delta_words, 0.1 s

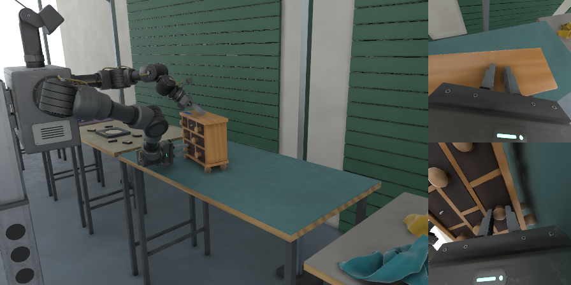R -156 499 1648, 88 0 48, -8 99 15, 25. L -67 316 1637, 77 63 11, 14 0 -99, 20. Base. Camera 574, -1 27 96, 100 3 0

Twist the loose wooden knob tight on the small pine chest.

R right 2 down 1 away 1 tipaway 0 open 17 L right 1 down 8 away 1 tipleft 1
